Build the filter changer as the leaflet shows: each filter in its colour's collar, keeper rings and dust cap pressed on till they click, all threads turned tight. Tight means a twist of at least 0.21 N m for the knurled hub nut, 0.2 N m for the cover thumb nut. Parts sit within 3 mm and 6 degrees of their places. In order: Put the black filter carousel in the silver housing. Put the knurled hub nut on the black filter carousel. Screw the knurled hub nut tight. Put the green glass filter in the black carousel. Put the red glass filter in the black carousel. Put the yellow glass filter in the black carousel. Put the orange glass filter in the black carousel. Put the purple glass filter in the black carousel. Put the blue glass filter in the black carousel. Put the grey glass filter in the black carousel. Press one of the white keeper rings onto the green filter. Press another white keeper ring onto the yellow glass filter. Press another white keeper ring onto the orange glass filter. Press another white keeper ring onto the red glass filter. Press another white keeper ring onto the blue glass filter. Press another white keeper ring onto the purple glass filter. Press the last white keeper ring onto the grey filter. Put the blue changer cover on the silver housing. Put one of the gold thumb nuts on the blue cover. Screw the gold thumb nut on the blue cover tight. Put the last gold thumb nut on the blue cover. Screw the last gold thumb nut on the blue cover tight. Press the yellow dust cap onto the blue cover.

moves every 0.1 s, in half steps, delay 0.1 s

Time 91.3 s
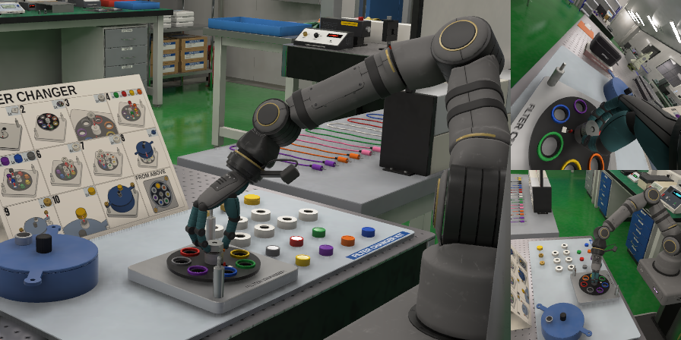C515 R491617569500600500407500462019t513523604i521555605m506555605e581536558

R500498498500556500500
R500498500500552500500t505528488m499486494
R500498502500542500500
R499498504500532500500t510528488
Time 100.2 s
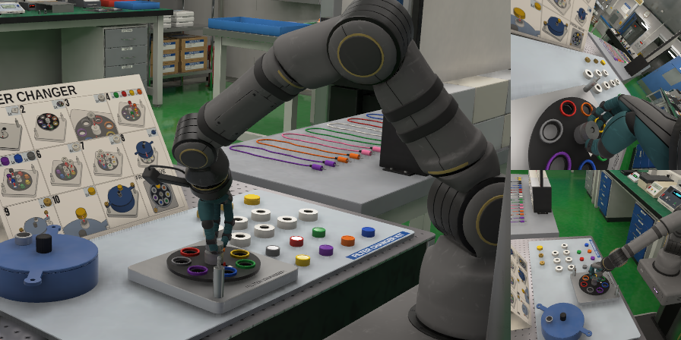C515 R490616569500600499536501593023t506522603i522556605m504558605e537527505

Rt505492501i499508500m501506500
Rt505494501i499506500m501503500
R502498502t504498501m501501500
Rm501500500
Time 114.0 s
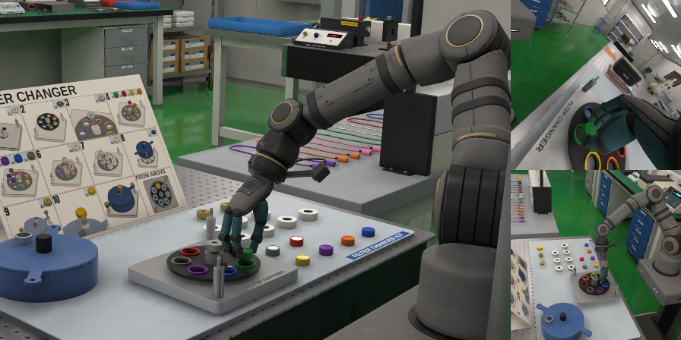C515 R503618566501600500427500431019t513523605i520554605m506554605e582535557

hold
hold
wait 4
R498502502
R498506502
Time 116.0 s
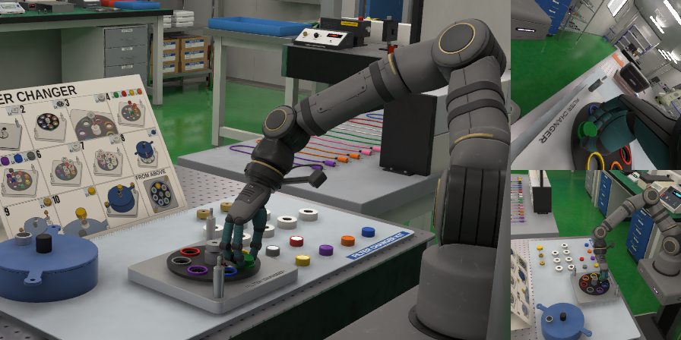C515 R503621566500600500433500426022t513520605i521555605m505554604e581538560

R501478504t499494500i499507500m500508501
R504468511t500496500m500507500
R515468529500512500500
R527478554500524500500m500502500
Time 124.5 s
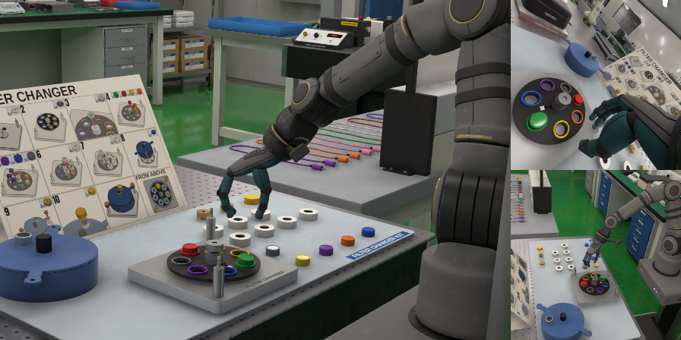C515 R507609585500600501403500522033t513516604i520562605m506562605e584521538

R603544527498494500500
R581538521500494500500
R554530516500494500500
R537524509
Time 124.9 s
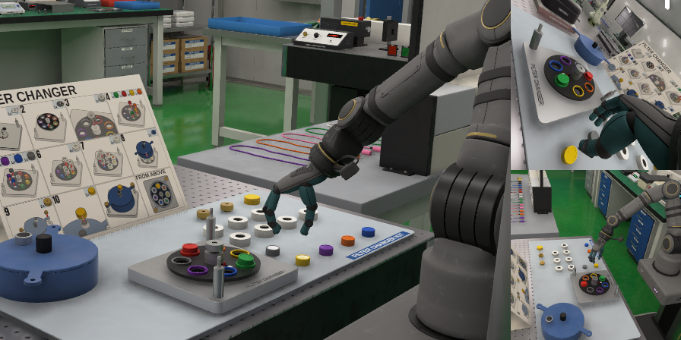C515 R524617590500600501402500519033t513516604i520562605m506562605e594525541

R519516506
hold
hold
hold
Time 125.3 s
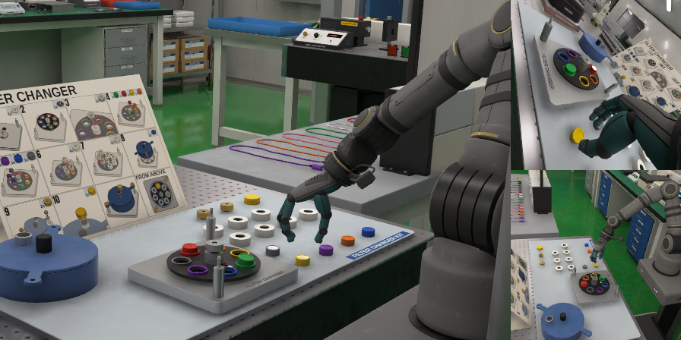C515 R528619591500600500402500517033t513516604i520562605m506562605e596526542

R498518502500498498500
R498534502
R498544502
R498540502t500503500i500497500m500497500
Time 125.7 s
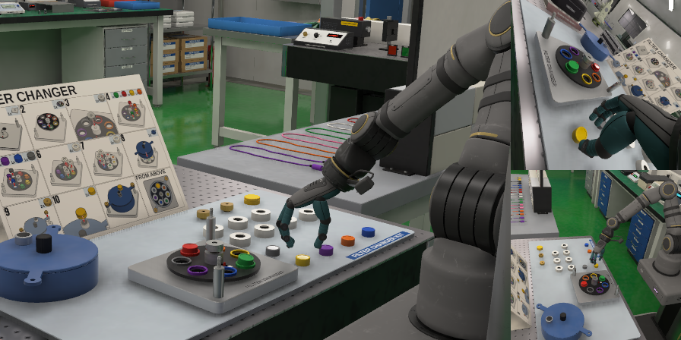C515 R528624591500600500401500517033t513516604i520562605m506562605e596528545

R500532502t500505500i500495500m500495500
R500522502t500505500
R500512502t500504500i500495500m500495500
Rt500504500i500495500m500495500
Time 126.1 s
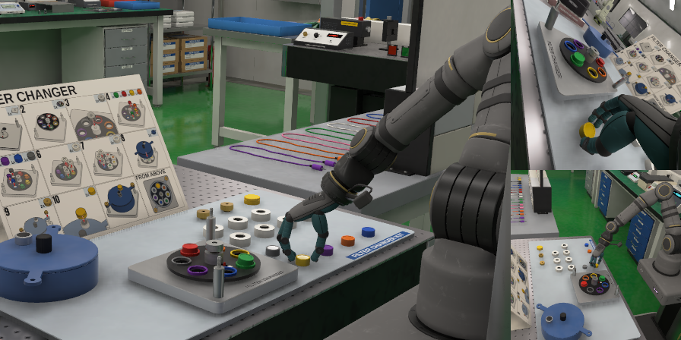C515 R528628591501600500401500517023t513521604i520557605m506557605e596530548

Rt500504500i500495500m500495500
Rt500499500i499500500m500495500
Rt500503499i499498499m500499499
Rt501508498i499497499m500498498
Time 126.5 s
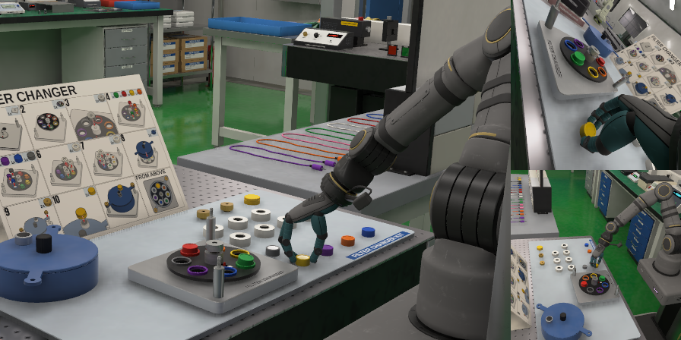C515 R528628591501600500401500517021t513521605i520555605m506553606e596530548

Rt501511497i499495498m499498498
R500496500t501508498i500497499
R498484500i500496499
R494470499m500497499
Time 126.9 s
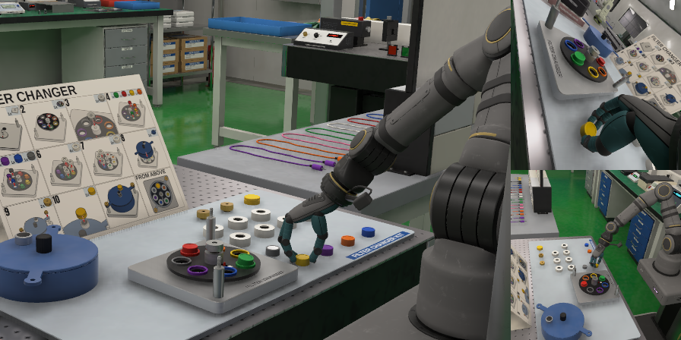C515 R528628591501600500401500517019t513523604i520555605m505554605e596530548

R481460492498496500500i499495499
R464456483498490500500t500507499m500496499
R436460470498488500500t500508498
R414466459500486500500
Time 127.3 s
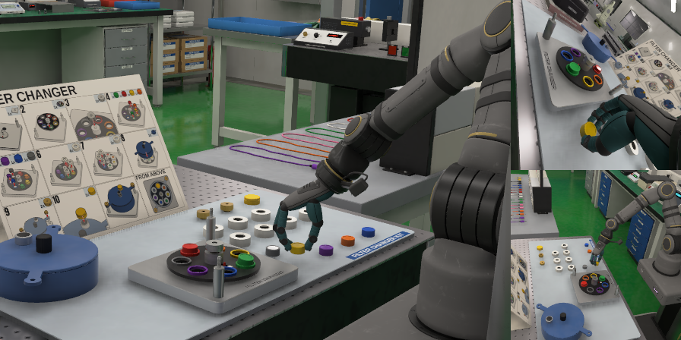C515 R523621588501600500401501512019t513523604i520554605m505553605e593527545

R403476453500486500500
R405486454500486500500
R422492461500488502500t501509498i499495499
R438498470500488502500
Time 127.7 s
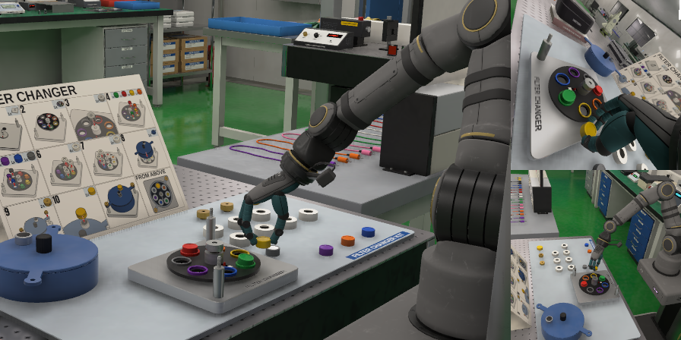C515 R507618581501600500400501505019t512523604i520555605m505554605e584525545

R459502480500490502500
R472506487500492500500
R485506493
R492502499500498500500t500510498i499494499
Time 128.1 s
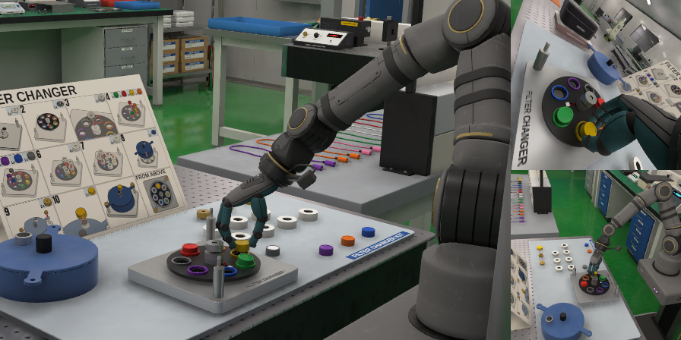C515 R501618578501600500400501500018t513523604i520555605m505554605e581526547

R498500500i499494498
hold
hold
R500500502
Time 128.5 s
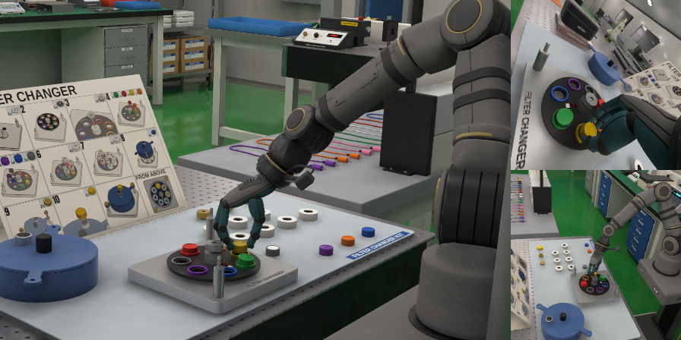C515 R501619577501600500400501499018t512523604i520554605m505554605e581526548

R500502502
R500506502
R500510502
R500510502
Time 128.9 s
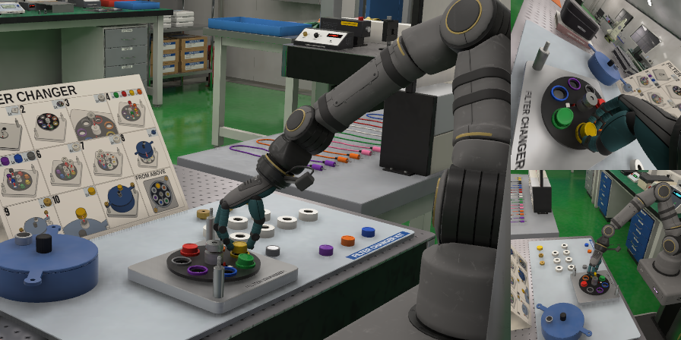C515 R501619578501600500400501499018t512523604i520554605m505554605e581527548

R500510502
hold
hold
hold
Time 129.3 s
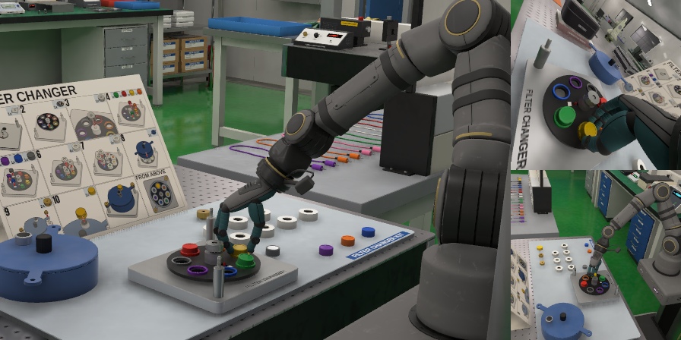C515 R501620578501600500400501499018t512523604i520554605m505553604e581527549

hold
R500502502500494500500t501505499i500497500m500498500
R500502502500490500500t500501500i500499500m500499500
R500502502500490500500t500499500i500501500m500501500
R500500500t500499500i500502500m500502500
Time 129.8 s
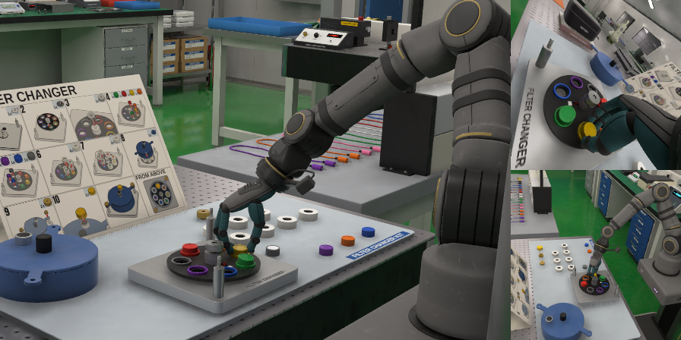C515 R501620578500600500400500495020t512521605i520554605m505553604e581528550

R500496500t500498500i500503500m500504500
R500490500t500498500i500503500m500504501
R502478502t500495500i500505500m500507501
R509470508t500497500i500505500
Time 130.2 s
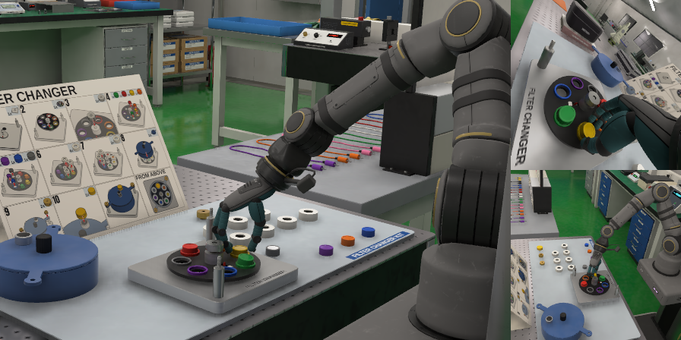C515 R501619578500600500400500494026t512519605i520558605m505557605e582527549

R525470521t501498500
R546478537
R570488560500502500500
R590496576500504500500
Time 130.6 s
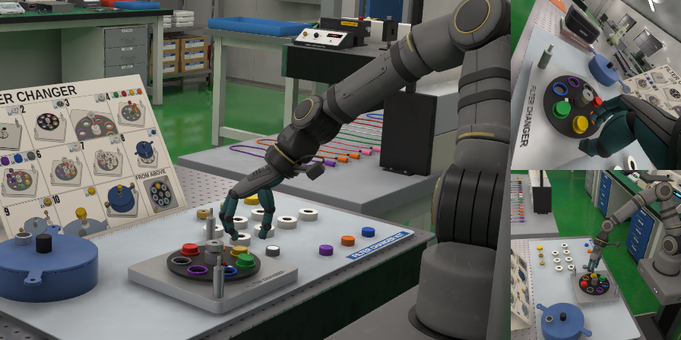C515 R507615583500600500400500495032t513517605i520562605m505561605e586527547

R602502584
R608506587500504500500
R608508587500504500500
R608510587
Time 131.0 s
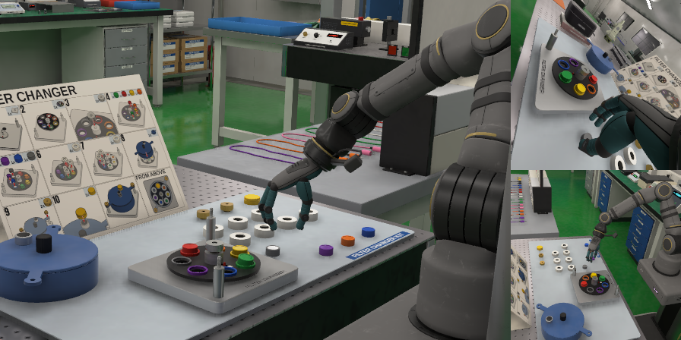C515 R525615597500600500400500497032t513517605i520562605m505561605e595530549

R606510587498504500500
R604512585
R590512574500504498500
R571512558500504498500
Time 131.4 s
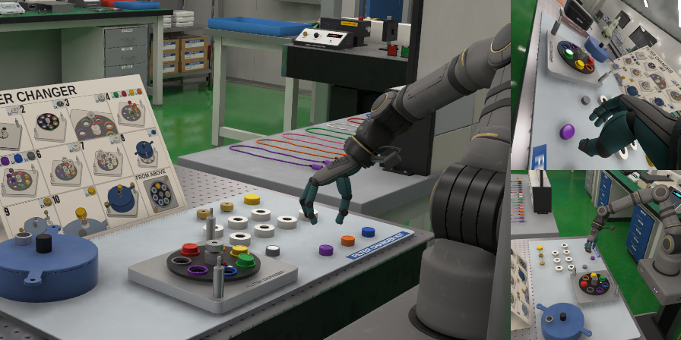C515 R543617612500600499400499499032t513517605i520562605m505561605e601537553

R549512542
R533512529500504500500
R519508516
hold
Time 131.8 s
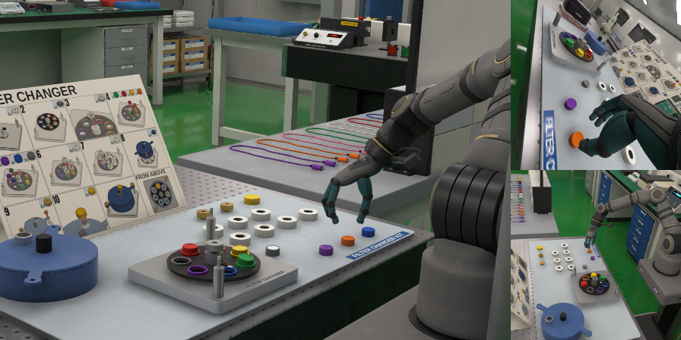C515 R550619617500600499400500501032t513517605i520562605m505561605e603540555

R502500502
hold
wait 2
R498516500
R496534499502500498500
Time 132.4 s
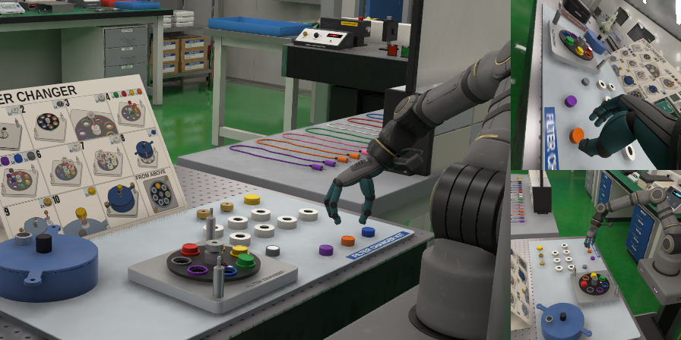C515 R550620618500600500400500501032t513517605i520562605m505561605e603540555

R496544499
R496542499t500504500i500497500m500497500
R498532500t500507500i500495500m500495500
R500522500i500495500m500495500
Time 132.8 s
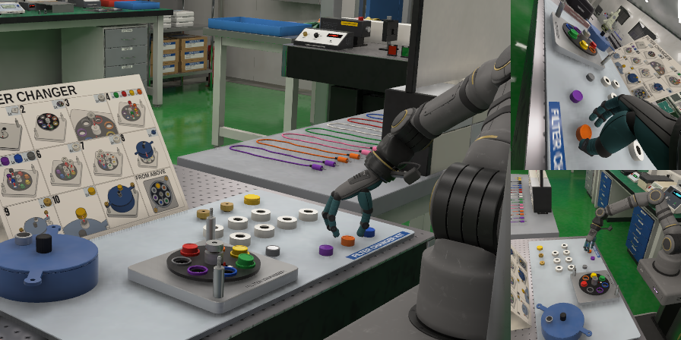C515 R550627618500600500400500501027t513520605i520560605m505559605e603543557

Rt500506500i500495500m501495500
Rt500499500i500495500m501495500
Rt500499500i500499500m500497500
Rt500505499i499498500m500498499
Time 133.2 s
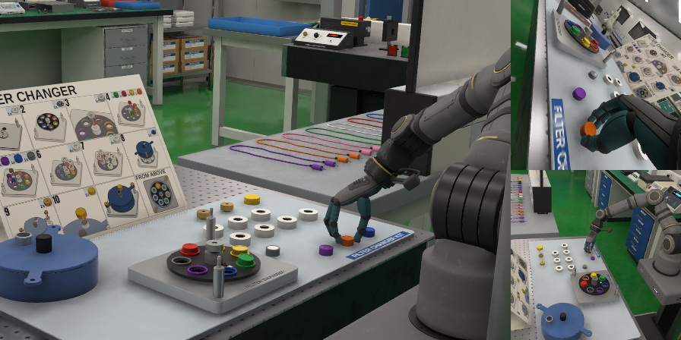C515 R550628618500600501400500501021t513521605i521555606m506555606e603544557

Rt501511497i499498499m500498498
Rt501512497i499497499m500497498
Rt501510497i499496498
R498496502t501510498i499494499m499495499
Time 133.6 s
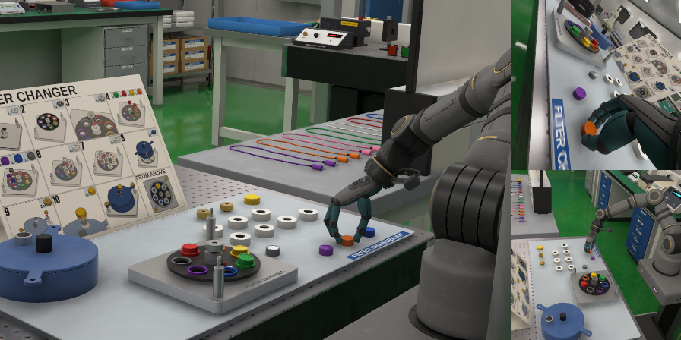C515 R550628618500600501400500501019t513524604i520556605m506555605e603544557

R494486499
R489472494
R471466482t501510497m500494498
R451466470500502500500
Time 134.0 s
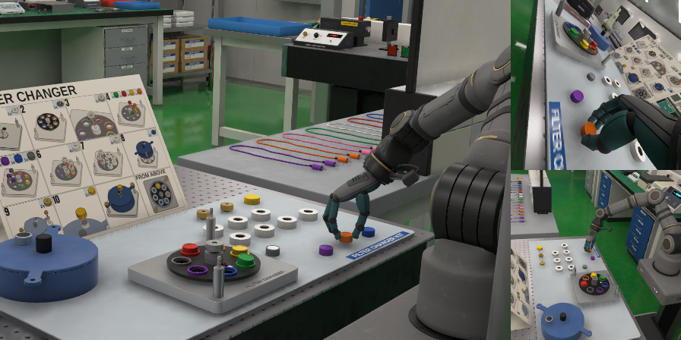C515 R548625617500600501400500501018t513524605i520556606m505555606e603541556

R421466455t501511497i500494498
R401466443500504500500
R386468434
R383470431
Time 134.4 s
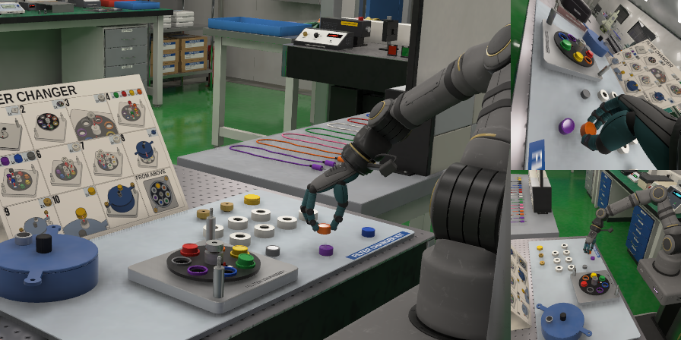C515 R533619608501600501400501503018t513524604i521555605m505555605e597534553

R381472431498502502500
R383474431498504502500
R381478429
R383484429500504500500
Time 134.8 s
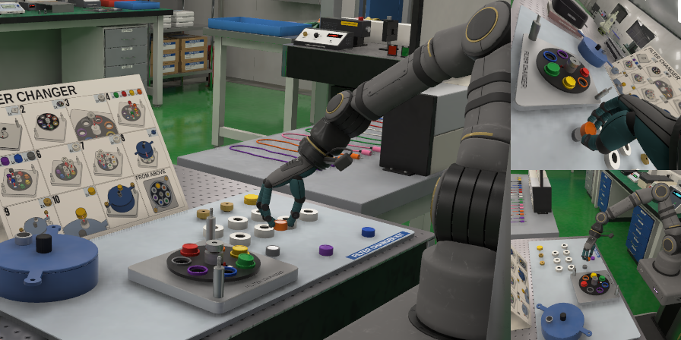C515 R513615596501600500400501505018t513524604i521555605m505555605e587529550

R388490434
R399498440
R419508452500502502500
R440518464500504502500
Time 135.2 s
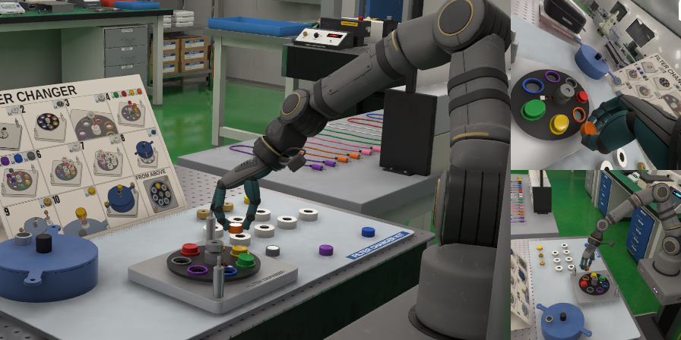C515 R495614586501600500400501506018t513524604i521555605m505555605e577527549

R463524479
R479524490
R493518497
hold
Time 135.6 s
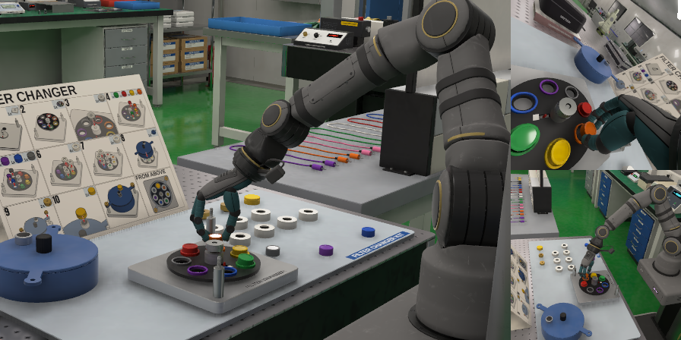C515 R490618583500600500400500508018t513524604i521555605m505555605e573528550

hold
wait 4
R502498502
hold
hold
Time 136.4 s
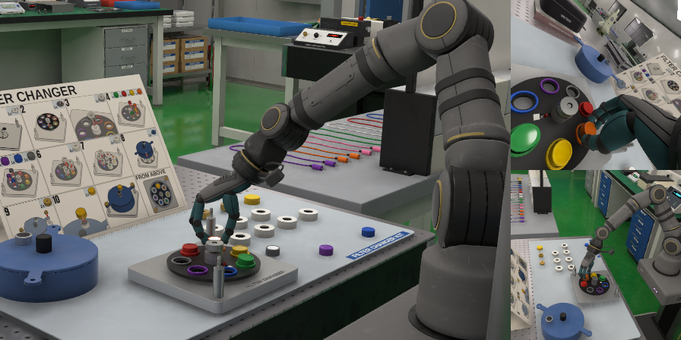C515 R491618583500600500400500508018t513524604i521555605m505555605e573528550

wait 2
R500502500
R500506502
R500510500
R500510502
R500510500
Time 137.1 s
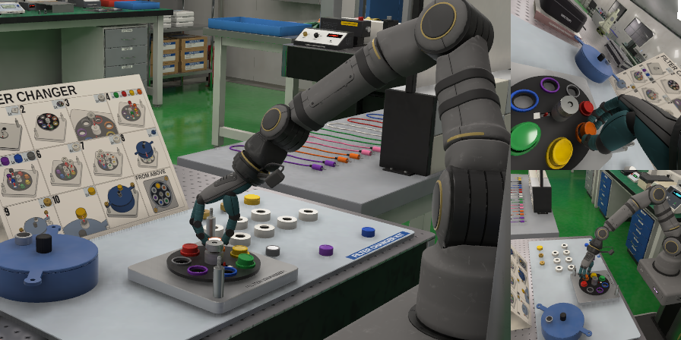C515 R491620583500600500400500507018t513524604i521555605m505555605e573529551

hold
R500506502
hold
hold
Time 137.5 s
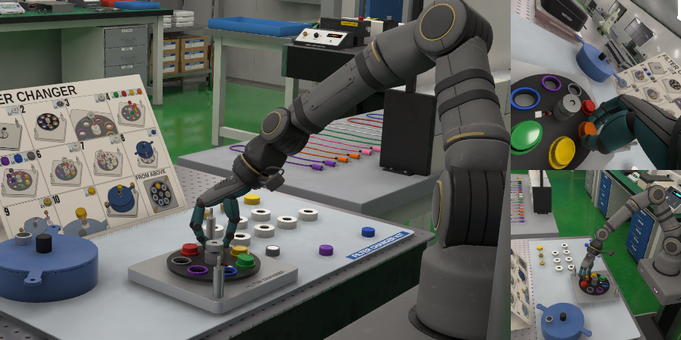C515 R491620583500600500400500507018t513523605i521555605m505554605e573529552

R500502502500496500500t500506498i499498499m500498499
R500502502500490500500t499500500i500499500m500499500
R500500502t500499500i500501500m500501500
R500500502500494500500t500499500i500502500m500502500
R500496500t500499500i500503500m500503500
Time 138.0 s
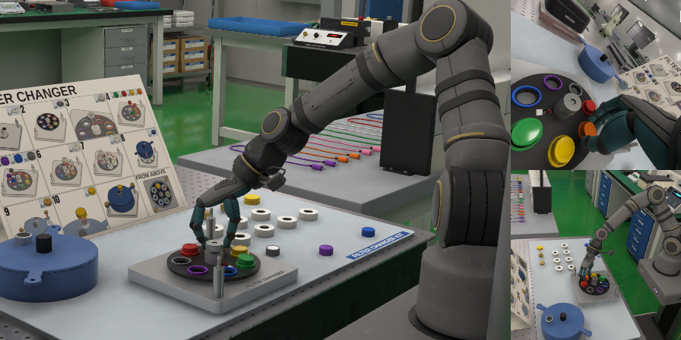C515 R491620583500600500400500503021t513521605i521555605m505554605e573530553

R500490500t500498500i500503500m500504500
R502478500t500495500i500506500m500506500
R509468504i500504500
R530470514500498500500
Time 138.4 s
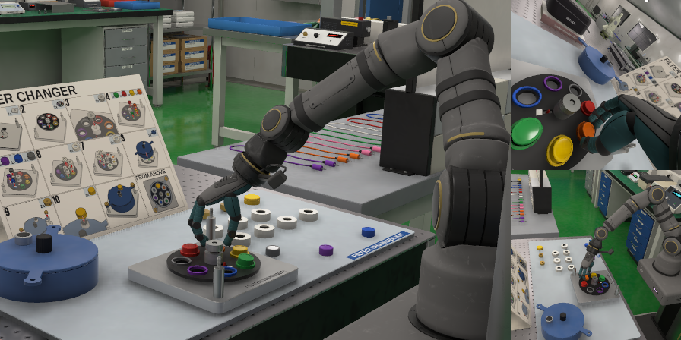C515 R491618583500600500400500503029t513519605i521560605m505560605e574529551

R554478524
R586490541500496500500
R608496551500496500500
R624504556
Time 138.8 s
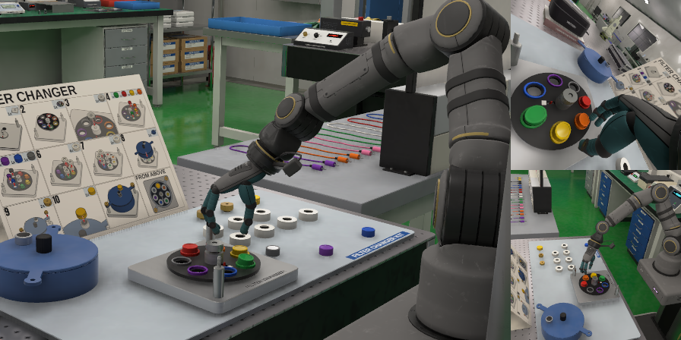C515 R501615587500600500400500501033t513516605i521562605m505562605e583528550

R628508556498496498500
R628512556498496498500
R624514556500496498500
R607514549500496500500
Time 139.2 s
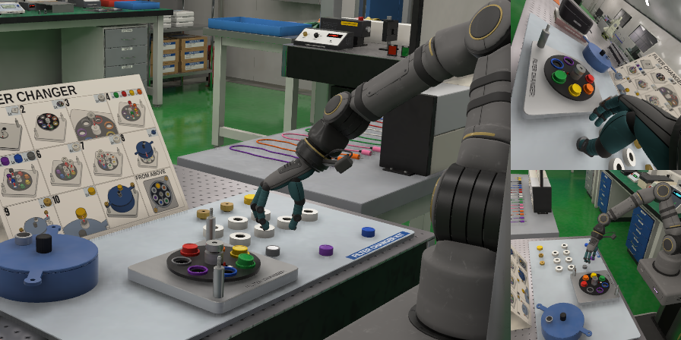C515 R522616597500600500400500499033t513516605i521562605m505562605e594530549

R586514539500496500500
R560512528
R541512520500498498500
R522508510500498498500
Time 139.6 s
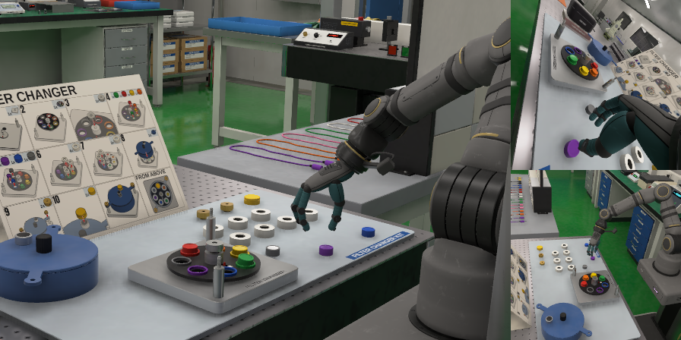C515 R537618603500600500400500497033t513516605i521562605m505562605e600533550

hold
hold
hold
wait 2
R498500500
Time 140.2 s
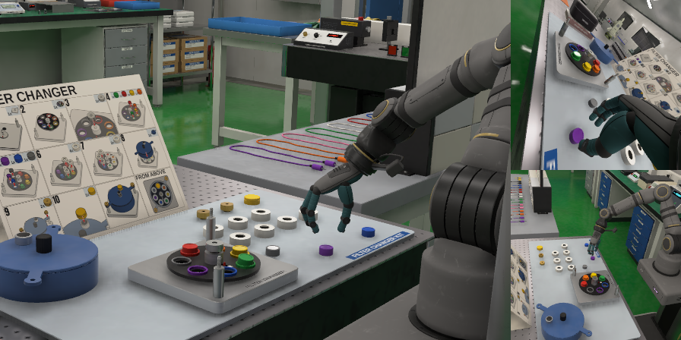C515 R539619604500600500400500496033t513516605i521562605m505562605e601534550

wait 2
R498518502
R498536502
R498546502
R498542502t500505499i499498500m500498500
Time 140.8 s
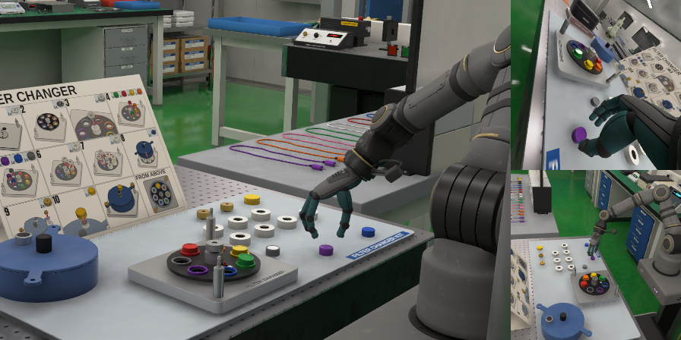C515 R539624604500600500400500496033t513516605i521562605m505562605e601536552

R500532500500498500500t500507499i499495500m500496500
R498522500t500506500
Rt500504500i500496500m500496500
Rt500498500i500496500m500496500
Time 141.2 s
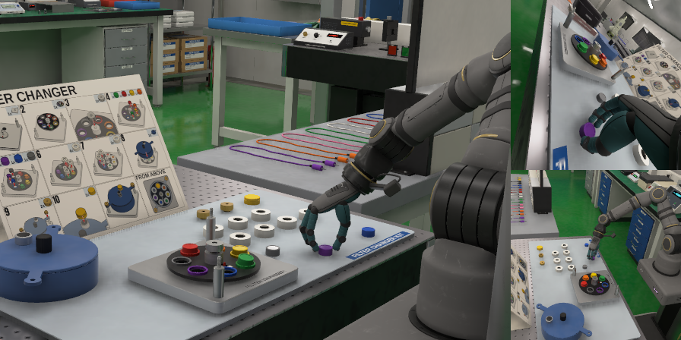C515 R539628604500600500400500495023t513522604i520557605m505558605e601538554

Ri500496500m500496500
Ri500501500m500496500
Rm500496500
Ri500502500m500496500
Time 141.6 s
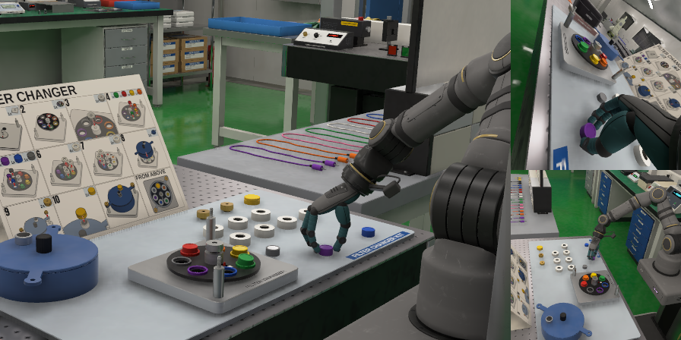C515 R539628604500600500400500495023t513519604i520557605m505553605e601538554

Rt500503500i500498500m500500499
R500496500t500507499i500495499m500499499
R496486497t500506499i500496499m500500499
R491472494m500498499
R477462481t500505499i500498500m500497499
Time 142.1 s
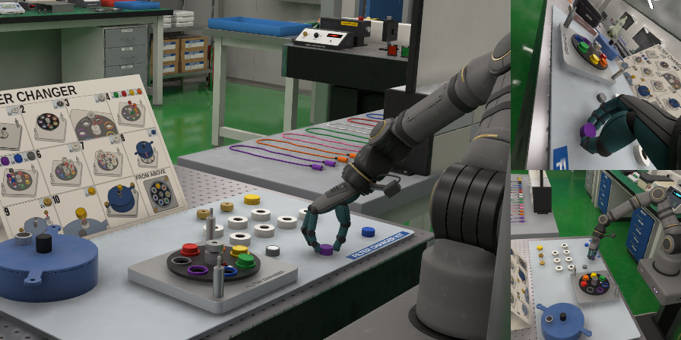C515 R538627604500600500400500495020t513521604i520554605m505554605e601537553

R459456468500498500500t501506499i499497500m500496499
R437452447500496500500
R417448432500494502500t501507499i499496499m500496499
R407446420498494500500m500496499
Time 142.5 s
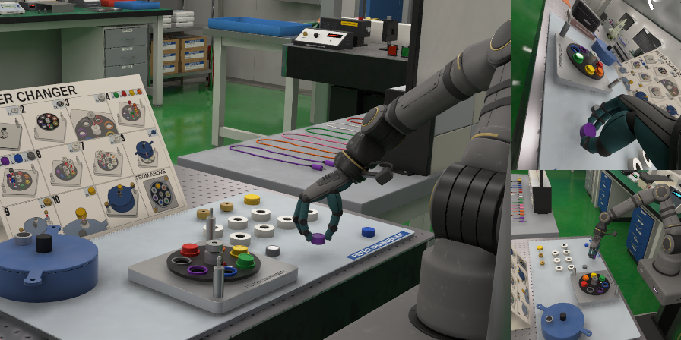C515 R531620598500600500400500494020t513521604i520554605m505553605e597531549

R402448416498494500500t500509498i500495498m500495498
R402450416498494500500t501510498
R402452416500494502500t501511497m500495498
R400456416500494502500
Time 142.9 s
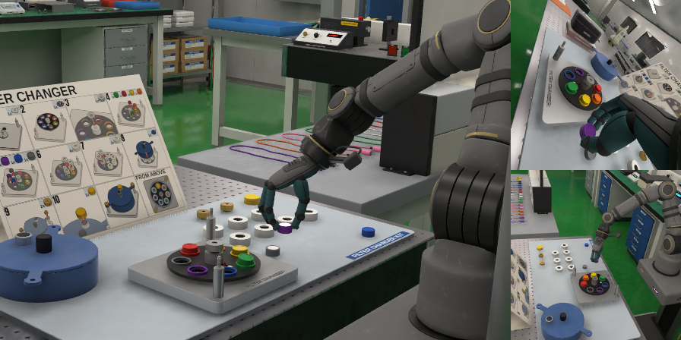C515 R515611584501600500400501491019t513521604i520553605m506552605e589524542

R398462414500494502500
R396478413500494500500
R400494414500494500500
R410522424500494502500
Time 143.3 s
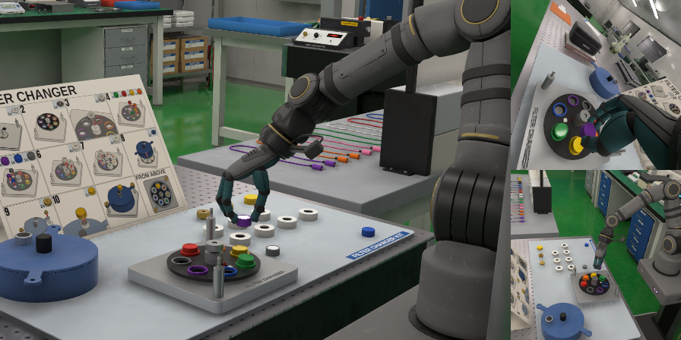C515 R497605569500600500401501487019t513522604i520553605m506553605e580521539

R426546439
R450560460500496502500
R472558476500496500500
R490548490500496500500
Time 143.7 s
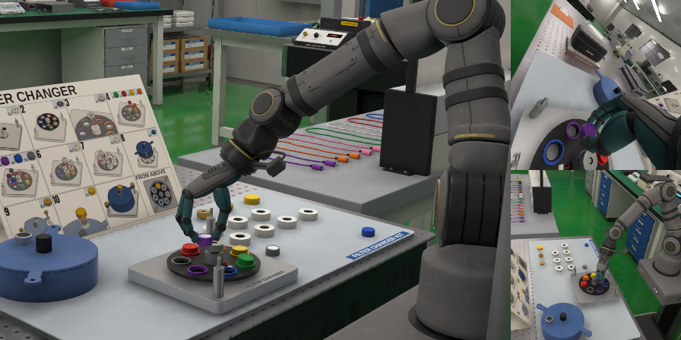C515 R485612559500600500401500485019t513522604i520553605m506553605e572524544

R496536497500496500500
hold
R500508502
hold
